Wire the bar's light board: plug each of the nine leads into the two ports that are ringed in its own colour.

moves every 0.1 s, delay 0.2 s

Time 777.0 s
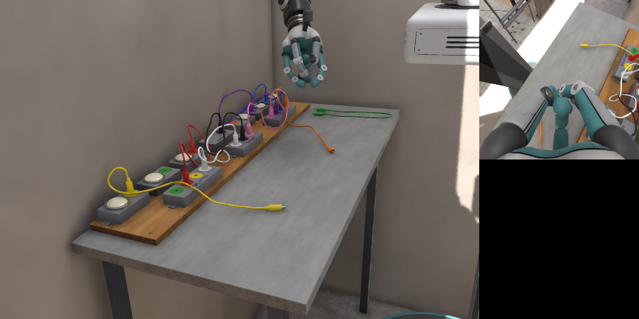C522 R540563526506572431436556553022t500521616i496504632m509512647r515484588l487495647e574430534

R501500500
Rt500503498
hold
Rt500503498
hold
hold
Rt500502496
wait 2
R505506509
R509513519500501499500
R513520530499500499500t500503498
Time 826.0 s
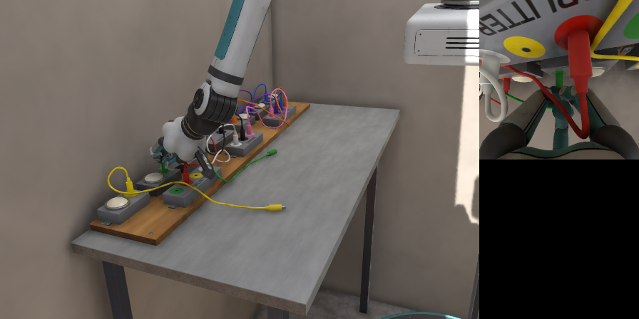C522 R452599499445566552421438496021t500522611i493506628m506509645r515483583l491498644e535469477

R501499501t500501502m505507501l492497501
Rm505506500l492497500
Rt500501499l496498500
Rm500499501l501500501
Rt500502499m498497501l503500502
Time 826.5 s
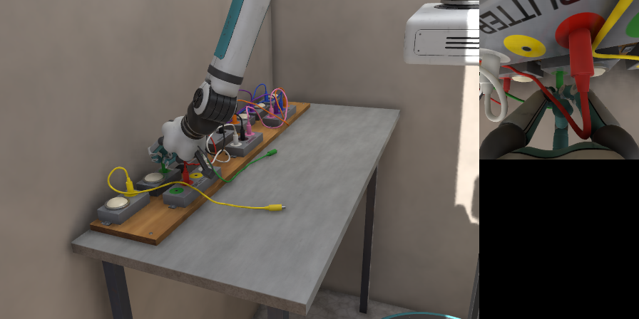C522 R452599499446566552421438496025t500522614i495504631m509514645r515483585l485496644e535469477

Rt500502499
Rt500502499l502500501
hold
hold
Rt500502497m500499501
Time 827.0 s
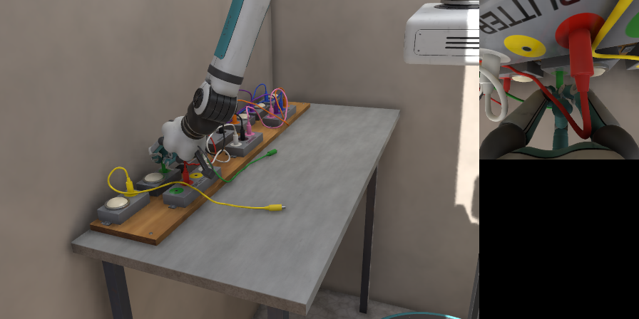C522 R452599499445566552421438496023t500521616i495503632m508512646r515483586l486495646e535468477

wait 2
R508487494500498499500
R516475487502497497500t500502498
R525470480508496492500
R531474476514496486500t500502499
R530481475516496481500
R527488478514498478500t500502498
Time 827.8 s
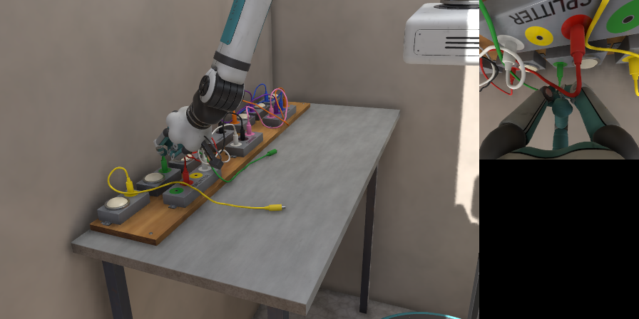C522 R458591494447567552418443490023t500521616i495503632m508511647r515483585l486496646e539460473

R524493482511499475500
R522496483508500474500t500502497
R522499484504500472500t500502497
R521501484499501471500
R520502485494501470500
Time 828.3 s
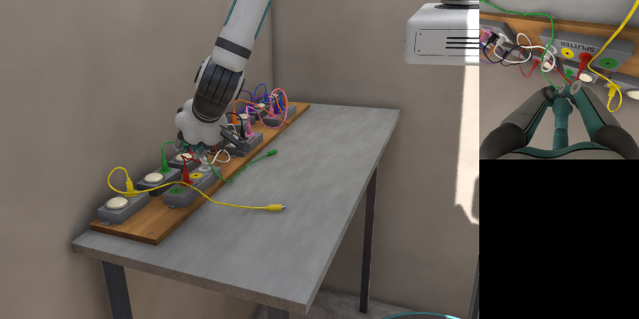C522 R472585483472570566404483476023t500521616i495503633m508511647r515483586l486495647e544457463

R519503486490501470500
R518504487486500470500t500502498
R518504488482500472500t500502499
R517506489479500474500
R516507490476499476500
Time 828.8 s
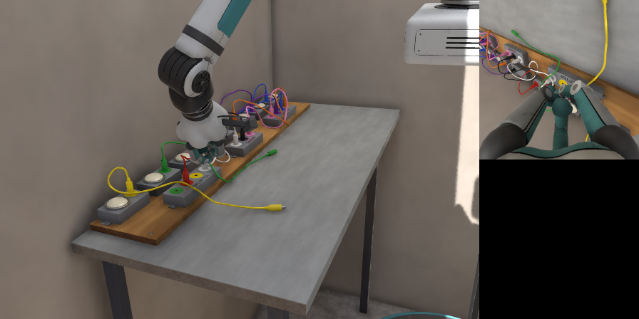C522 R483587475512582556409532474023t500521616i495503632m508511647r515483585l486495646e541462464

R516509491474499478500
R516510491473499480500t500502497
R515511491474499483500t500502496
R514513492477499487500
R513516493485499491500t500502497
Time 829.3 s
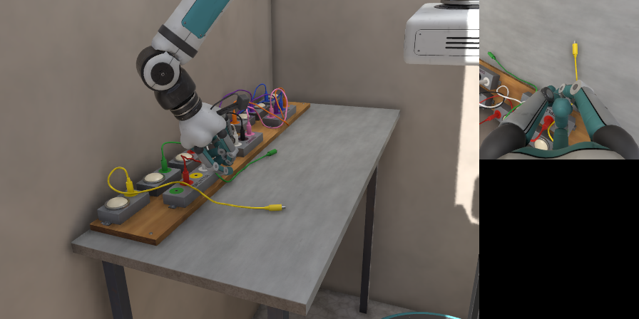C522 R492591467548585520428551454023t500521616i495503633m508511647r515483586l486495647e536469473

R510517495492499495500t500502498
R506511497
R503503499499500499500t500502499
hold
hold
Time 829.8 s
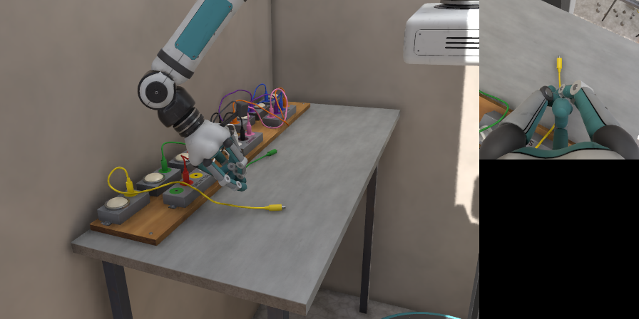C522 R497599463560580501436549440023t500521616i495503632m508511647r515483585l486495647e533478477

hold
Rt500502497
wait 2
R507504501500501499500
R513510501500501498500
R519515502500501497500t500502498
R521518502500500496500t500502498
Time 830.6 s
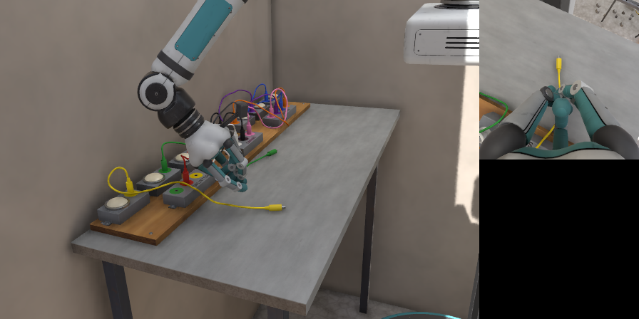C522 R498600463561579501437549440023t500521616i495503632m508511647r515483586l486495647e533479477

R520522502500500495500t500502498
R517523501500500496500
R511518500
R505512500t500502497
R501507500
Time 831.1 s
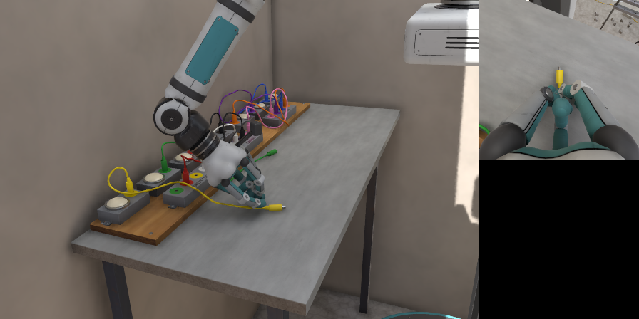C522 R507610464567575501440554441023t500521616i495503632m508511647r515483586l486495647e532486476

R501504501
R502503501m499503500l499502501
Rm497506500l498504501
Rt500502498m495508501l495506502
Rt500502499m494511502l493508503
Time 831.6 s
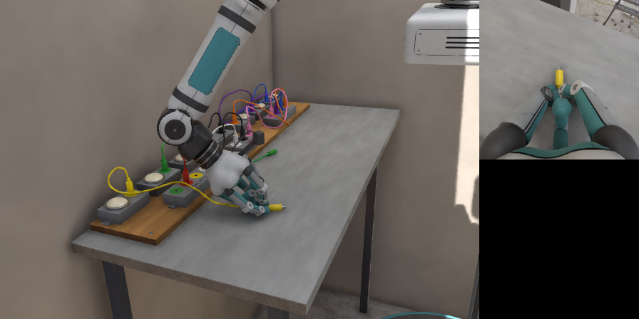C522 R508614464567575501440554441022t500521616i495503632m510509646r515483585l488494646e531489476

Rm493512502l490509503
Rt500506489i492501491m488497497l506510497
R501503500i489502488m486489489l515510489
Ri489502488m489490491l514509490
Rt500504491m492495494l509509492
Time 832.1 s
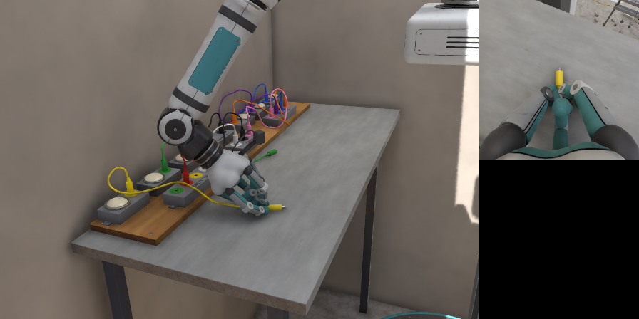C522 R508614464567574501440554441022t500522615i495503632m507510645r515483586l489496646e531489476

Rt500504492m493497495l507510493
Rm493498496l506510494
Rt500505494i490501489
hold
hold
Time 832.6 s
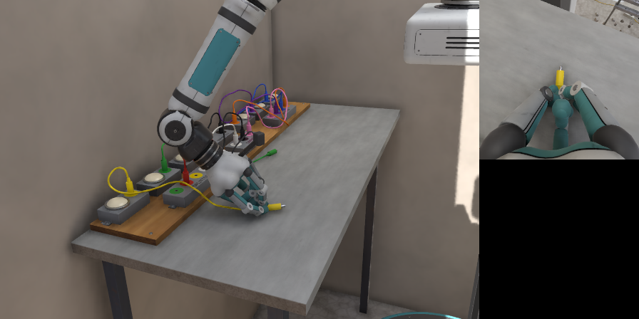C522 R508614464567574501440554441020t500522612i494505630m505507643r515483584l492496644e531490476

hold
hold
R502498500
R501493501
R499480502501500501500
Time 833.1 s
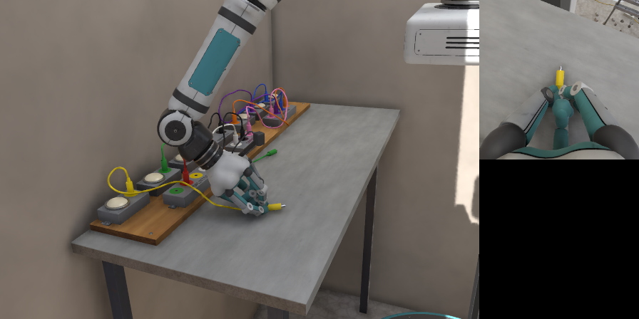C522 R508614464567574501440554441020t500522612i494505630m505507643r515483584l492496644e531490476

R497466503504501503500t500504493i490500489m493494495l509508493
R492457505513502508500m492492493l511508492
R488455508523503512500i490500489m491491492l512508491
R486461509528504516500m490491491l513508490
R486469509528505518500t500504493i490500489
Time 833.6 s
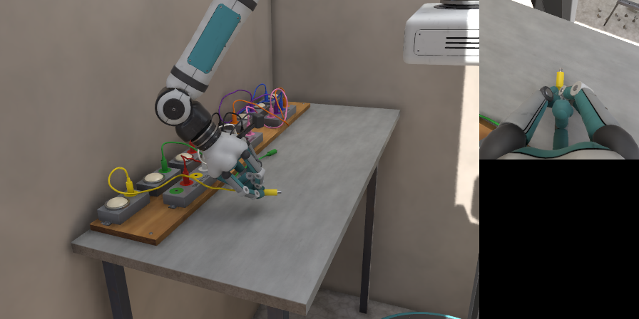C522 R506602465563578506436555446021t500522612i493505629m503510643r515483584l491499644e533477475

R486476510527506520500
R485479510526506523500
R486482510524506525500
R486484510521507526500
R485486511518507528500
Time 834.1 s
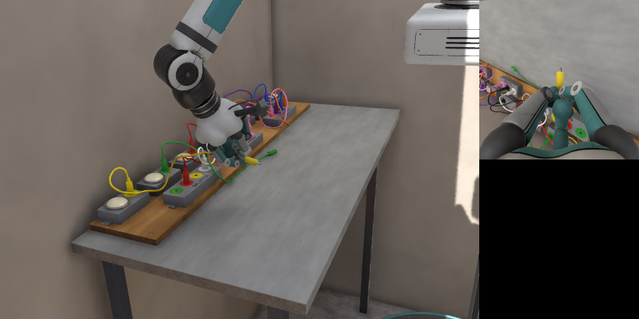C522 R497587471537583542414548481021t500522611i493505629m503509643r515483584l491499644e541460467

R484487511516507530500
R484489512513507532500
R484492512510506532500
R483495513506506532500
R482497514502506532500
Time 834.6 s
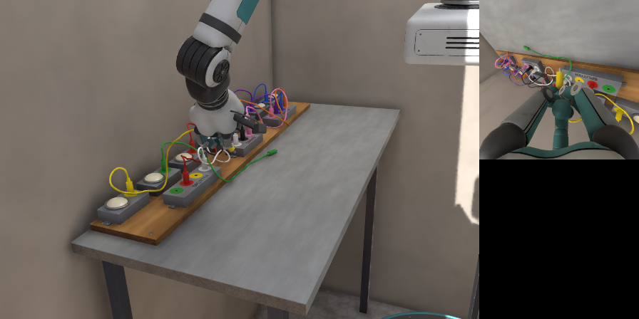C522 R487580477502576565400501502021t500522611i494505630m503509643r515483584l491499644e546453462

R481502515499506531500
R481509516496506529500
R482521516495506523500
R484529515496505515500
R489531510498503507500
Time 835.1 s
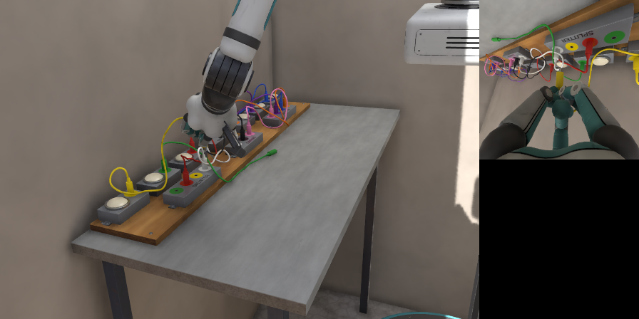C522 R476580485470566569416448513021t500522612i493505629m503509643r515483583l491499644e546453463

R495525506
R500514503
hold
hold
hold
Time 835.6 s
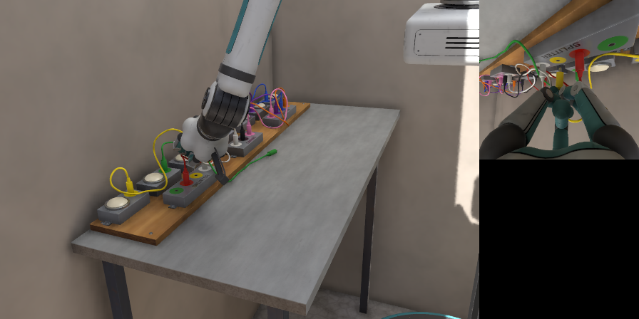C522 R470594489465564569424438519021t500522611i494505629m503509643r515483584l491499644e540465464

hold
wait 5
R502500500501500500500
R502502499502500500500
R503503498503500501500
R503502499503499501500
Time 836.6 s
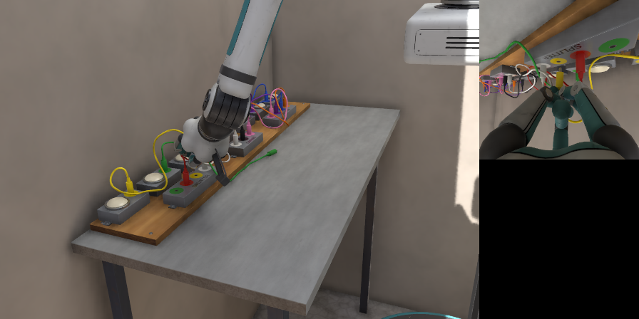C522 R471594489465563569424438518021t500522612i493505629m503509643r515483583l491499644e540465464

R503502499503499501500
R503503499503499501500
hold
R502501500501500500500
R502502500501500500500
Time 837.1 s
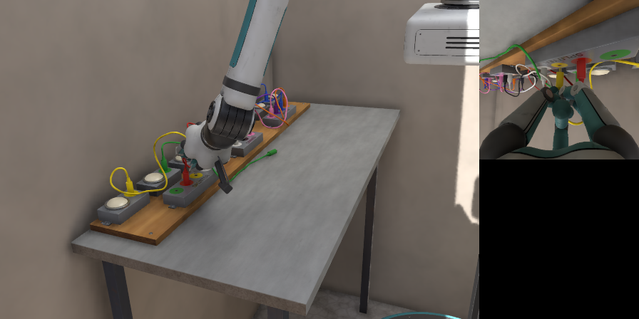C522 R471596488463559572425436514021t500522611i493505629m503510643r515483584l491499644e540469462

R502504500
R502504500
R502503500
R502502500
R502502500
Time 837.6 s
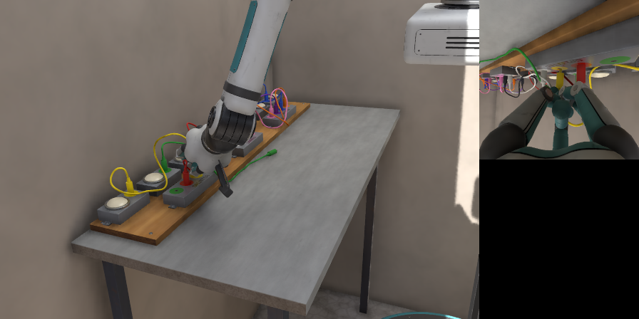C522 R471597488463558573425435514022t500522611i493506629m502511643r515483583l490500644e539471461

hold
hold
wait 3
R501499501
R501498502
R501497502
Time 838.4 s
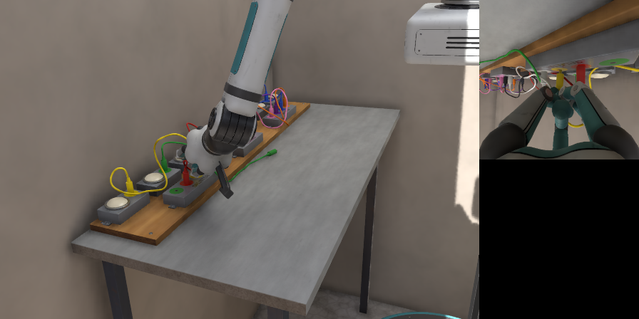C522 R472598488463558573425435514022t500522611i493506629m501512643r515483583l490500644e539471461

R501496501
R501494501
R502494501
hold
R503499501
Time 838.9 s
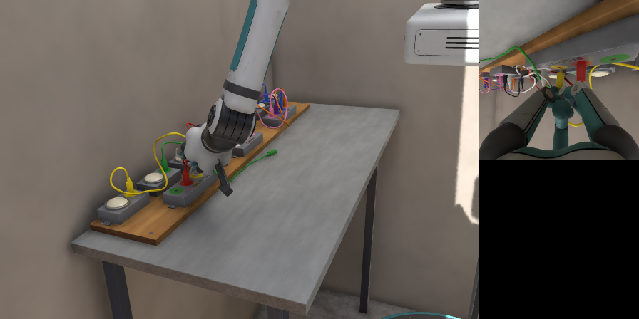C522 R471596488463558573425435514022t500522611i493506629m502511643r515483583l491499644e539470461

hold
R502501501
R501502501
R501504500
R502504500
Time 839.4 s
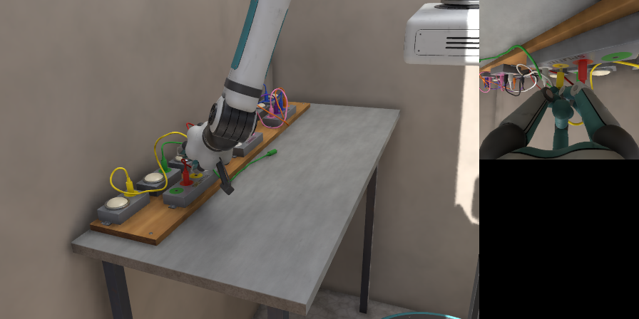C522 R472596488463558573425435514021t500522610i494506629m502510643r515483583l491499644e540469461

R502503500
hold
R502502501
hold
R502501501
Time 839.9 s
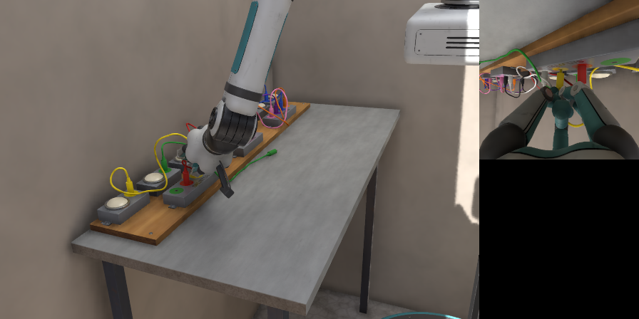C522 R472597488463558573425435514022t500522611i493506629m502511643r516482583l491500644e539471461

hold
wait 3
R502499501
R501498501
R501497502
R501495502
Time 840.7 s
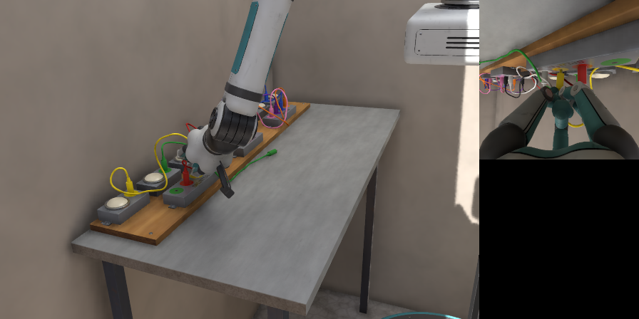C522 R472597488463558573425435514022t500522611i493506629m502511643r516482583l491500644e539471461

R502495501
R502495501
R501496502
R500498503
R500500503
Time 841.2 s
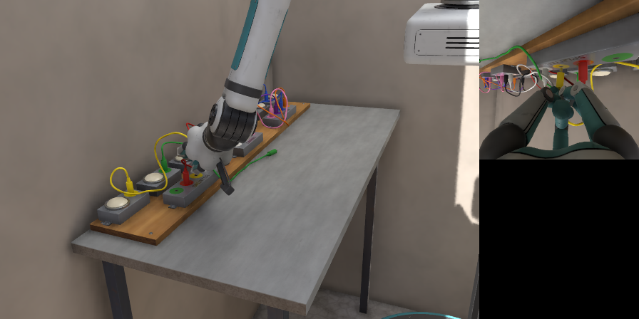C522 R472596489463558573425436514022t500523611i493506629m502511643r515483583l491499644e540469461

R501501501
R502502500
R502503500
R502504500
R502503500
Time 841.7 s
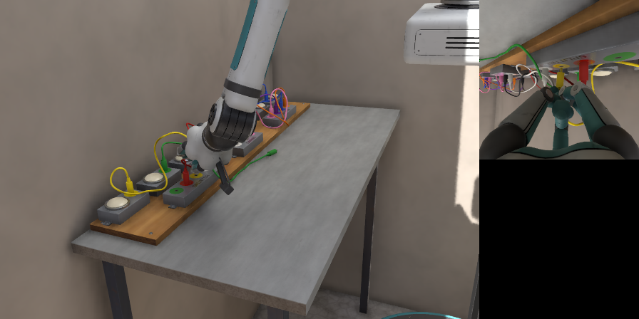C522 R472596489463558573425435514022t500523610i493506629m502510643r515483583l491499644e539470462

hold
Rt500504494
Rt500504495i491500489
hold
hold
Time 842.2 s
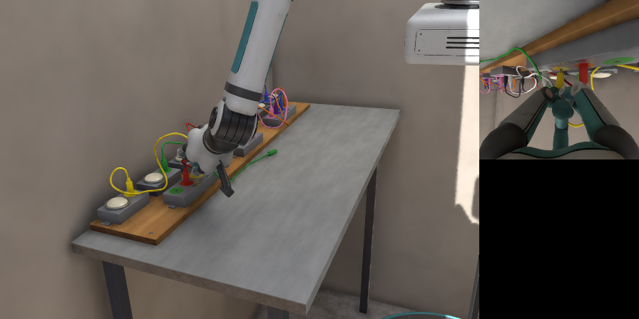C522 R472597489463558573425435513022t500522611i493506629m501511643r516482583l491500644e539471461

Ri490500489
Rt500504494
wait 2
R501500502
R501499502
R501497502
R502496501
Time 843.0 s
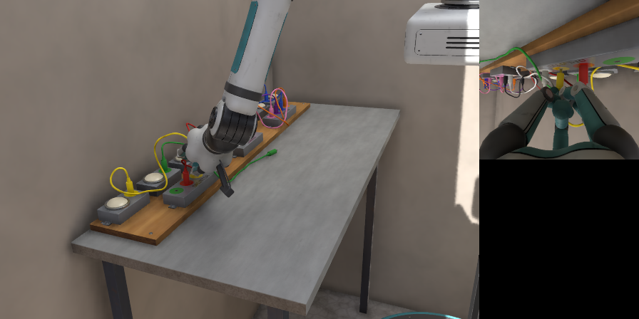C522 R472597489463558573425435513022t500523612i493506629m502511643r516483583l491500644e539471461

R502495501
R502495500
R502496498
R503498495
R503500496
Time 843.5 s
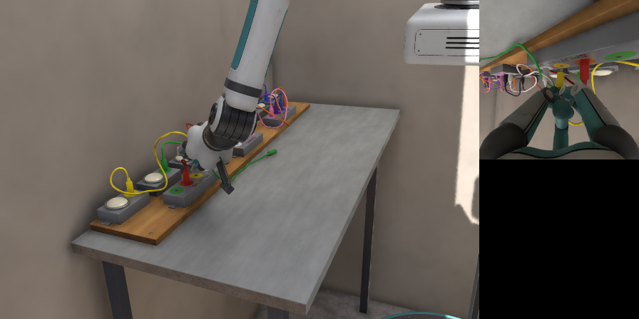C522 R472596489463558573425435514022t500523611i493506629m502511643r516483583l491499644e539469462

R502501499
R501502501
R501503501
R502504500
R503503500
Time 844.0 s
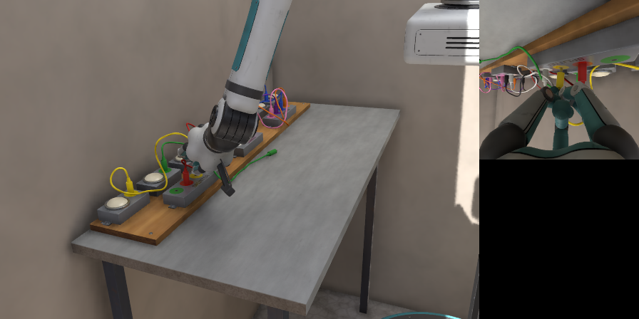C522 R472597488463558573425435514022t500523611i493506629m502511643r516483583l491499644e540470461

R503503500
hold
hold
hold
hold
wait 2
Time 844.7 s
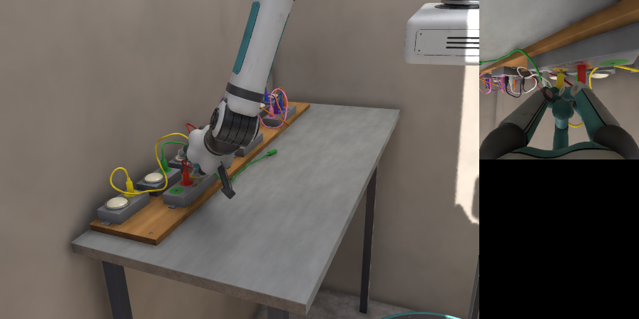C522 R472597487463558573425435513023t500523611i493506629m501512643r516483583l491500644e540471460

hold
R502500502
R501498502
R501497502
R502496502
R502495501t500504494
R501495502i491499489
R499496505
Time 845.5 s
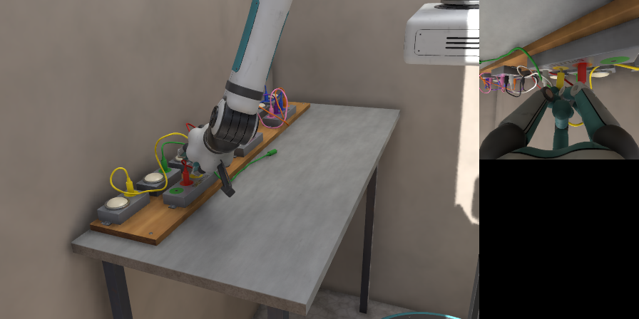C522 R472597488463558573425435514022t500523611i493506628m502511643r516482583l491499644e540470461

R498498508t500503494
R498500507
R500501503
R501502501
R502504500
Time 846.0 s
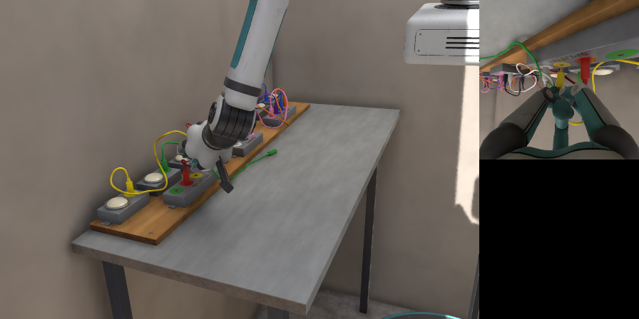C522 R472596490463558573425436514022t500523610i493506629m502511643r516483583l492499644e539469462

R502504500
R502503500
Rt500504495i490500489
Rt500504494
hold
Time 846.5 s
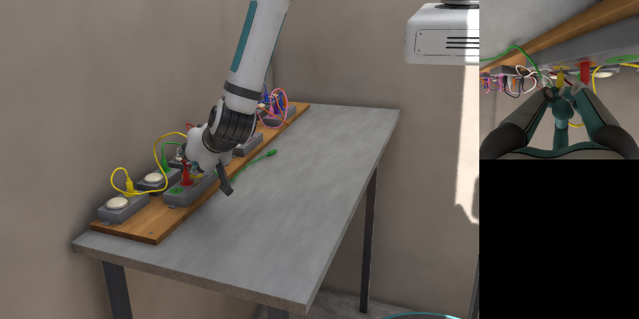C522 R472597490463558573425435513023t500523610i493506629m501512643r516482583l491500644e539470462

Rt500503494
Rt500504495
hold
Rt500504495
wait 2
R502500501
R501499501
R501497501
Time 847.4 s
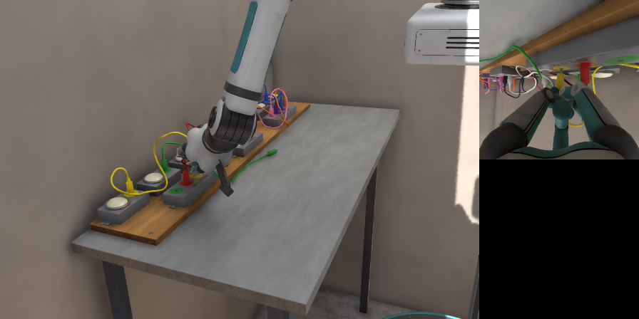C522 R472597490463558573425435513023t500523610i493506629m501512643r516483583l491500644e539471462

R501496502
R502495501
R502495500
R504496494
R506498490
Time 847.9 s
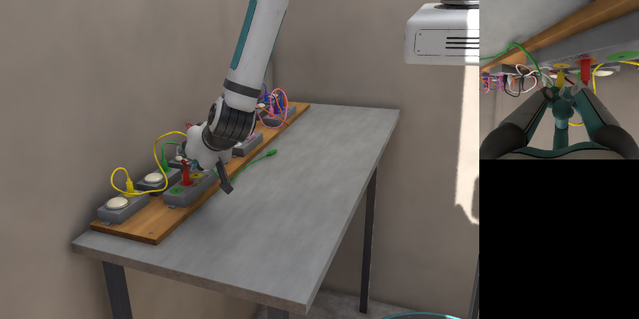C522 R472596490463558573425436514022t500523612i493506628m502511643r516482582l492499644e539469462

R505500492
R503501497
R502502501
R502504501
R502504501
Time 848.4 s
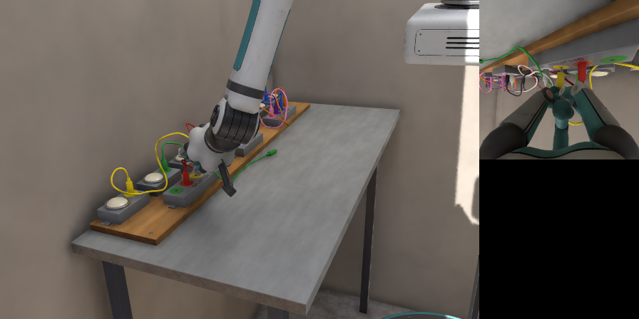C522 R473596487463558573425435513022t500523611i493506629m502511643r516483583l492499644e540469460

R502503500
hold
hold
hold
hold
